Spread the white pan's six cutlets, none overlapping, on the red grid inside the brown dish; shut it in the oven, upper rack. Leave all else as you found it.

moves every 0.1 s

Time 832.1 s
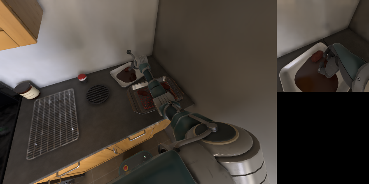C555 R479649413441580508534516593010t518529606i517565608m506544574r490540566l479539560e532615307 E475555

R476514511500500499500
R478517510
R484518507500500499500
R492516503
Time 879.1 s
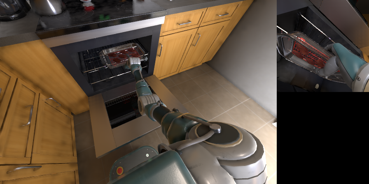C555 R474636430458500591500600501074t515509624i521597625m504598625r487598622l473595607e512613306 E475555

Rt500495500i500498500m500497500r500498500l500497501
R500500498t500498500i500496500m500496500r500496500
R502499492i500496500m500495500r500495500
R506499484i500496500m500495500r500495500
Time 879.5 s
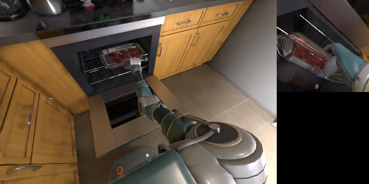C555 R474637429458500591500600500075t515504624i521594625m504594625r487594622l473592608e512613305 E475555

R510499475i500496500e509521479
R514499469
R515499467i500499500
R514498467
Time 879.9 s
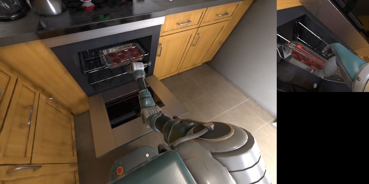C555 R480637416458500591500600500072t515504624i521590625m504591625r487591622l473592608e515623294 E475555

R509492473
R504484481
R499477490
R495475497e497497505
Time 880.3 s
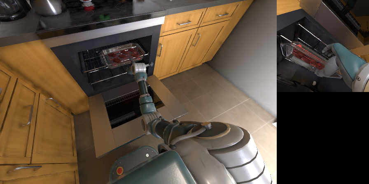C555 R482630410458500591500600500072t515504624i521590625m504591625r487591622l473592608e516627288 E475555

R491480507e496492513
R489488516e495488518
R489496521
R489498523
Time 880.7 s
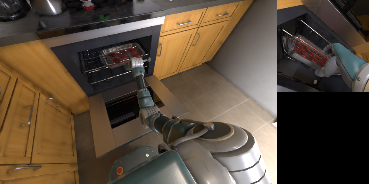C555 R477627416458500591500600500071t515504624i521590625m504590624r487591622l473592608e514623294 E475555

R488498524
R488498526
R488498526m501499501
R488498526
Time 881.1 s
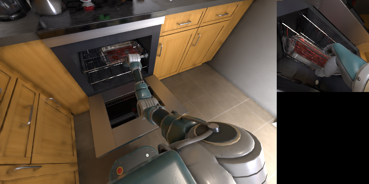C555 R473626426458500591500600500072t515504624i521590625m504592625r487591622l473592608e511615302 E475555

R487498525m501498501
R488498524m500497501
R490498521
R492498516
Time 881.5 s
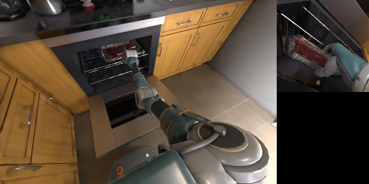C555 R468626435458500591500600500072t515504624i521590625m504592626r487591622l473592608e508605311 E475555

R495498509m500496500
hold
Rm500496500
hold
Rm500497500
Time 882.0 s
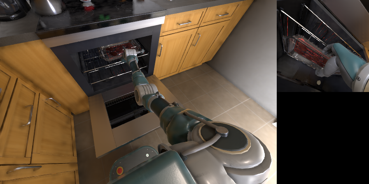C555 R467626437458500591500600500071t515504624i521590625m504590626r487591622l473592608e508601314 E475555

hold
R500500499m500499500
R501502499
hold
Rm500502500
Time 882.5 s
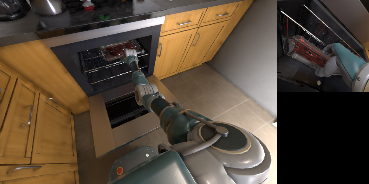C555 R468627437458500591500600500071t515504624i521590625m504589625r487591622l473592608e508601314 E475555

hold
hold
R504499491
R509499481e507523485
R518500466e512539471
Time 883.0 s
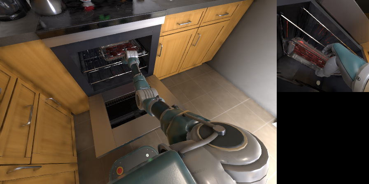C555 R470627433458500591500600500071t515504624i521590625m504590625r487591622l473592608e509606310 E475555

R525498454e515545461
R530499445e517546453
R533499442e519541451
R533500441e520535451
